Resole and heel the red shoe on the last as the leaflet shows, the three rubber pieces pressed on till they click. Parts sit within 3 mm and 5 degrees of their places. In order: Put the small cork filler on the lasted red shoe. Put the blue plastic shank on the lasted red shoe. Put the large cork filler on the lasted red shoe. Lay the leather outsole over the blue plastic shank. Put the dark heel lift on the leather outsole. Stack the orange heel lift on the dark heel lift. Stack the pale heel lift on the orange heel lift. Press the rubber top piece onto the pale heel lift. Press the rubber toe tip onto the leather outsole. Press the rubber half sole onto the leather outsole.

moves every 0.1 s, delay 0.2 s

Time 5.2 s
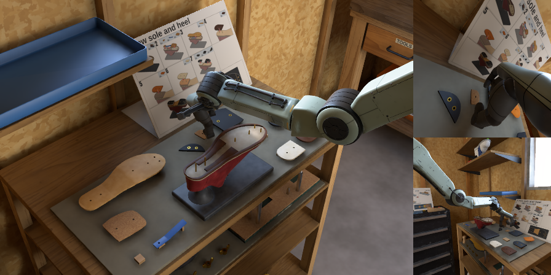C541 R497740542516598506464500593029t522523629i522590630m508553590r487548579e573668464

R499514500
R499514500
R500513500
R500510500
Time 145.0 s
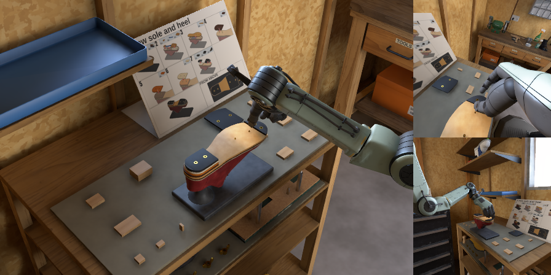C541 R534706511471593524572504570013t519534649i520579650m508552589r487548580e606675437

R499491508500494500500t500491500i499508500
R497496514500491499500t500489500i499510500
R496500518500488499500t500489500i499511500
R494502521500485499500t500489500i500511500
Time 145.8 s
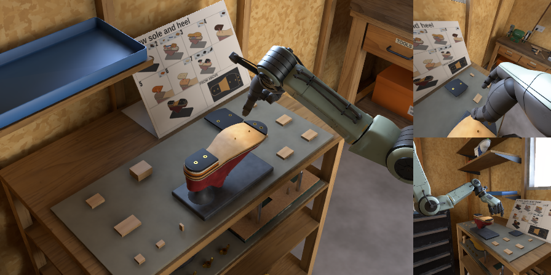C541 R530702524467594513545504589046t519512649i519601650m508552589r487548580e606674441

R492508521501482499500
R491510520501482500500
R491512519501483500500
R491514518501483499500
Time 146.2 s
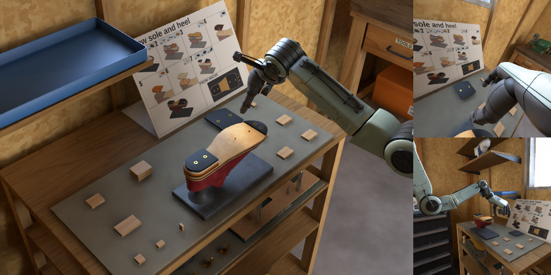C541 R527705532467594505523503597051t519508649i519604650m508552589r487548580e606674444

R490515518501483500500
R489516517501483500500
R490517516501483500500
R490517516501483500500
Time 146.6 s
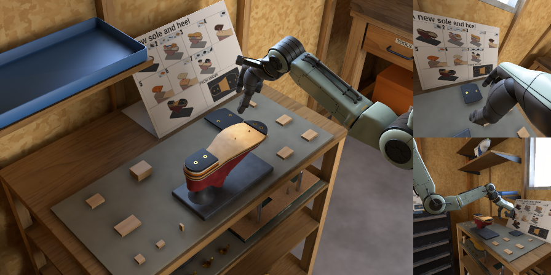C541 R523712540468595497497502600051t519508649i519604650m508552589r487548580e605672450

R490517516501483500500
R489517516501483500500
R489517516501483500500
R490517517501483500500
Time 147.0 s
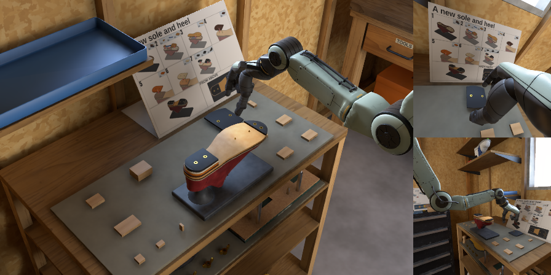C541 R518719547471595489470502595051t519508649i519604650m508552589r487548580e603670457

R490516516501484500500
R491516514501486500500
R492515511501488500500
R495514507501492500500
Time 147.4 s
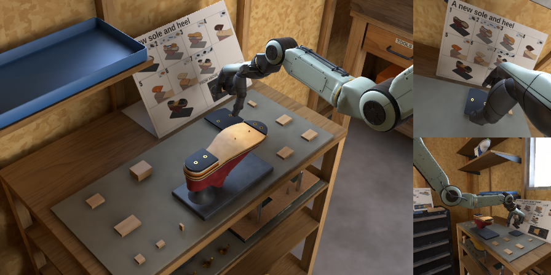C541 R514727554475595483447501585051t519508649i519604650m508552589r487548580e598664469

R497512504501496500500
R499507501
hold
hold
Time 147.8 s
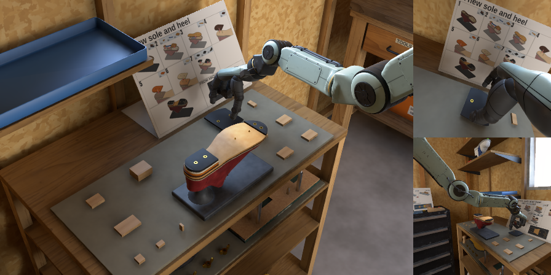C541 R512733557478596482438500579051t519508649i519604650m508552589r487548580e594658477

hold
R500500500500499500500
hold
hold
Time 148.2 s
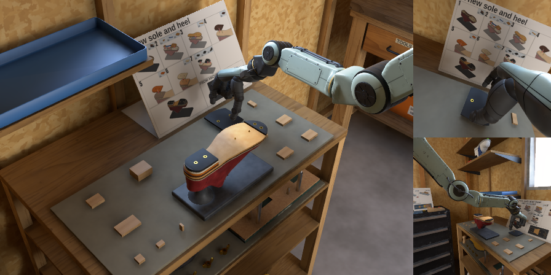C541 R512733557477596482438500579051t519508649i519604650m508552589r487548580e594658477

hold
R500506500
R500512500
R500515500
R500515500500500501500
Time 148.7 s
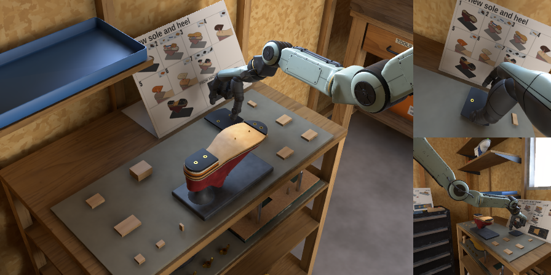C541 R512734557478596482438500578051t519508649i519604650m508552589r487548580e594657478

R500513499
R500509500
R500505500
hold
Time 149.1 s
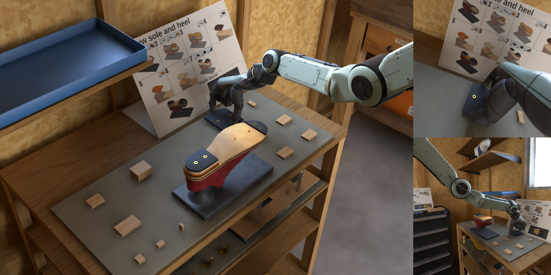C541 R512740557477596482438500578051t519508649i519604650m508552589r487548580e592655480

Rt500501500i500501500
Rt500503500i500499500
Rt500506500i500496500
Rt499510500i500492500
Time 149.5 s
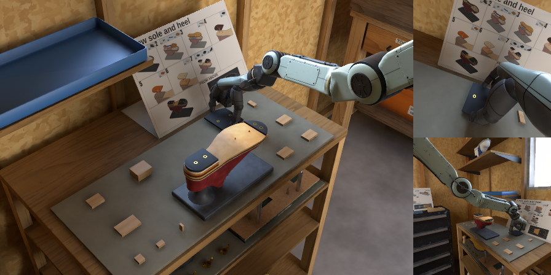C541 R512741557476596482438499578051t520507649i519603650m508552589r487548580e592654481

Rt499506500i500495500
Rt499506500i500495500m500500499r500500499
Rt500511499i501489499m500500497r500500496
Rt500516499i501485499m500500496
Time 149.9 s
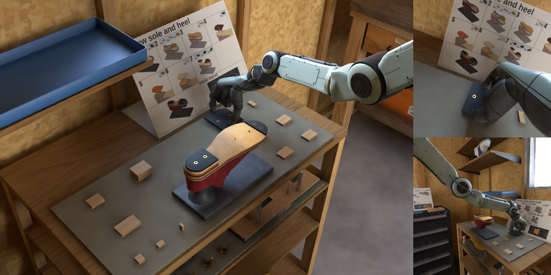C541 R512741557477596482438499578045t520512649i519600650m508552589r487548580e592654481

R500502499m500500496r500500496
Rm500500496r500500497
Rm500500496r500500497
Rm500500496r500500497
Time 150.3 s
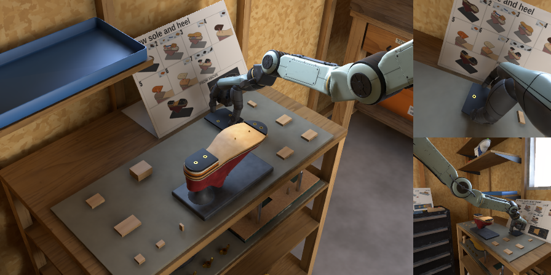C541 R512741557477596482438500578045t520512649i519600650m508552584r487548575e592654481

Rm500500496r500501497
hold
R501500499m500501497r500501497
R501494498
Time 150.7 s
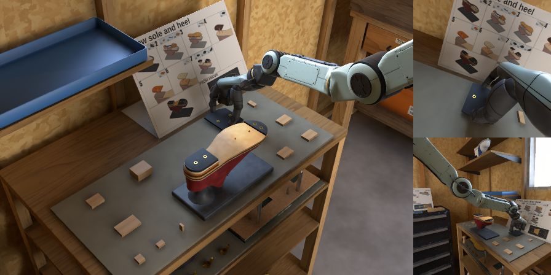C541 R512741557477596482438500578045t520512649i519600650m508552579r487549571e592654481

R500486497
R499478492m500501498r500501498
R499474484499500500500
R499472478
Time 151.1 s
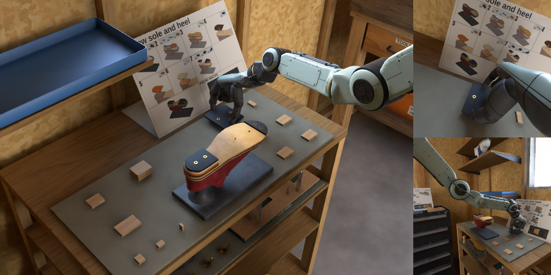C541 R512736556477596482438500578046t520512649i519600650m508553577r487550569e593657478

R498470474499500501500
R498469472
R498466468
R498463465498500501500
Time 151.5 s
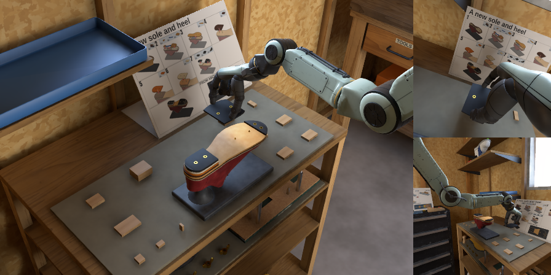C541 R511724546476595482438499579046t520512649i519600650m508554575r487551567e598664468

R499463463
R500465462498499501500
R503469459
R507476457498499501500
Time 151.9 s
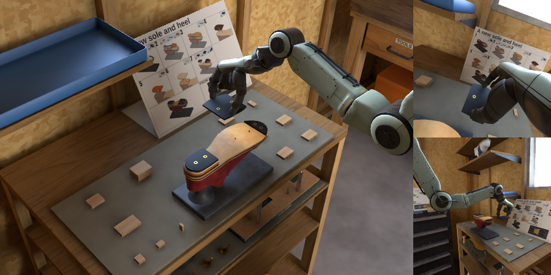C541 R511707531474595481439499579046t520512649i519600650m508554575r487551567e602670457

R513488456
R518500458498499501500
R519509464
R516514472
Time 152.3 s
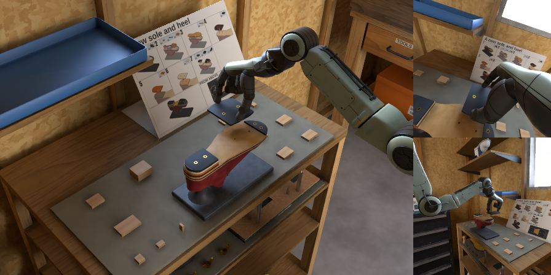C541 R515699512473594480438499579046t520512649i519600650m508554575r487551567e609674446

R511514482498500500500
R506512491
R502507497
hold
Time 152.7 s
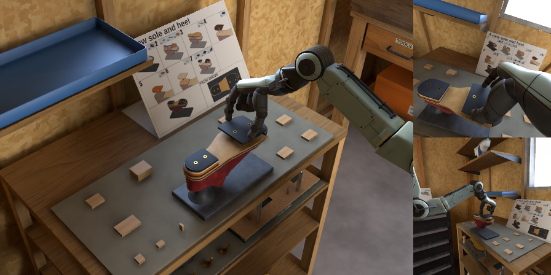C541 R521704501472594479439500579046t520512649i519600650m508554575r487551567e618677436

hold
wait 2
R499501501501499500500
R499503501501499501500
R500504501
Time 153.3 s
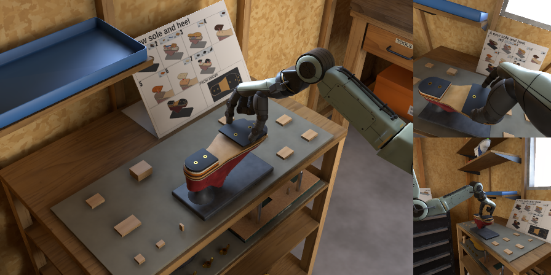C541 R521706501472594478438500579046t520512649i519600650m508554575r487551567e619677435

R501504500
R500503500
R500503500
R500502500
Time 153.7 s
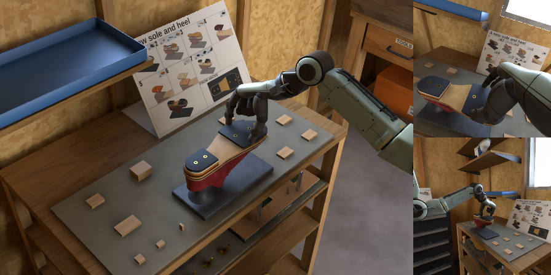C541 R521707501472594479438499578046t520512649i519600650m508554575r487551567e620677435

hold
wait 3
R500505500
R500509500
R500513500
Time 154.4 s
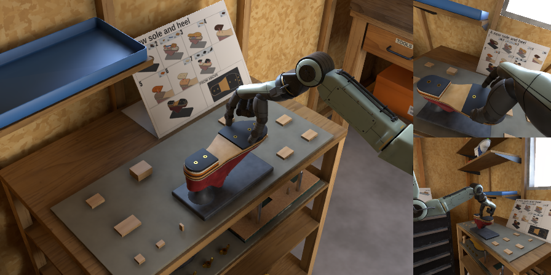C541 R521708501472593478438499578046t520512649i519600650m508554575r487551567e620677435

R499516499
R499516499500500499500
hold
hold
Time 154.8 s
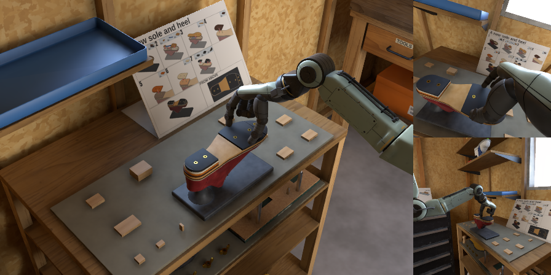C541 R521708501471593479437498578046t521511649i520600650m508554575r487551567e620677435

R499511498
R499506498
R499502499
R500500499t499516499i501486499r500501500
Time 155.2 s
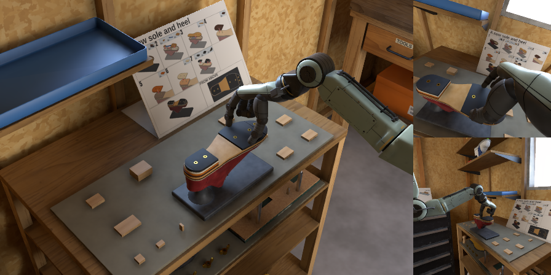C541 R521708501471593479437499578047t522511649i520599650m508554575r487551567e620677435

R500499499t499512500i501490500m500499503r500500503
R500498499t499503500i501498500m500498509r500497507
R500496500t499497500i500504500m500501510r500497509
R499494500t499496500i500504500m500500510r500498508
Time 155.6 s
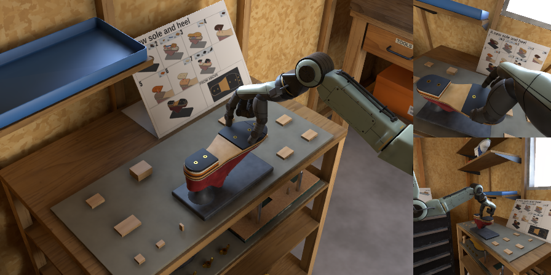C541 R521708501472594479437499578046t521512649i519600650m508553577r487551569e620677435

Rt499495500i500504500r500500506
Rt500498500
hold
hold
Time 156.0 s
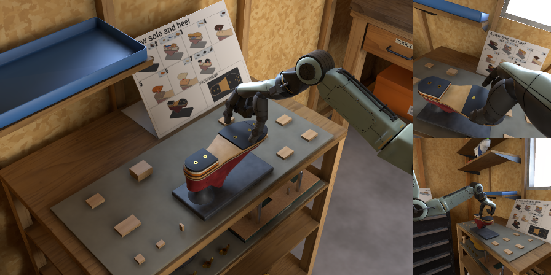C541 R521706501472594479438499578051t519508649i520604650m508553589r487548579e619677435

R501494500
R502487499501500501500t500498500i500502500
R506481496502500502500t500494500i500506500
R511476492502501503500t500491500i500509500
R517472488503501503500t500489500i500510500
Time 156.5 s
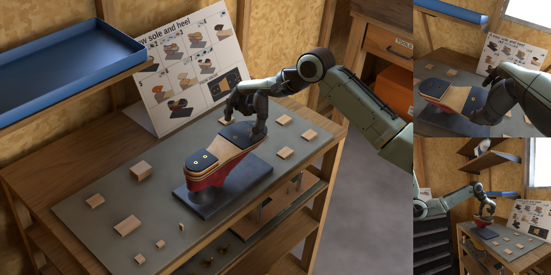C541 R522703501471593480438497578053t520507649i520606650m508553589r487548580e620677434

R521471485503501503500t500489500i500510500
R520474486502501503500t500490499i500510499
R516479489502500503500t500493498i500507498
R510485493501500502500t500496499
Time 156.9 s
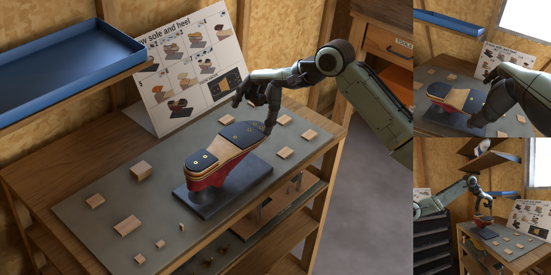C541 R528692496466593484439491579072t520494649i519618650m508553589r487548580e625678429

R507491495500500501500
R503496498
hold
R500500500
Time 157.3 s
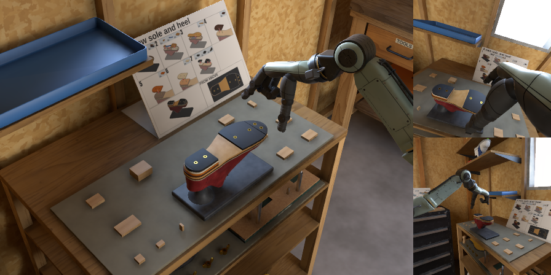C541 R533684493463592487440487579080t519487647i520620650m508553589r487548580e629678425

hold
hold
hold
hold
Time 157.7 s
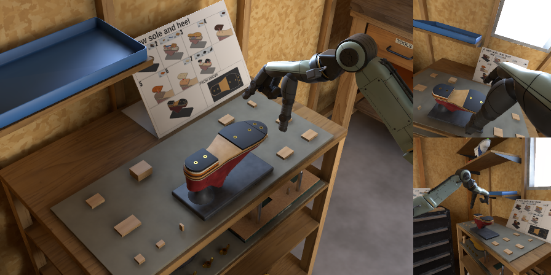C541 R534684492463592486440488579080t519487647i520620650m508553589r487548580e629678425

hold
hold
hold
hold
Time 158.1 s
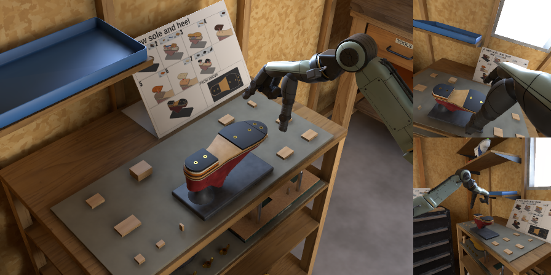C541 R534684492463592486440488579080t519487647i520620650m508553589r487548580e629678425

hold
hold
hold
hold
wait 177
done
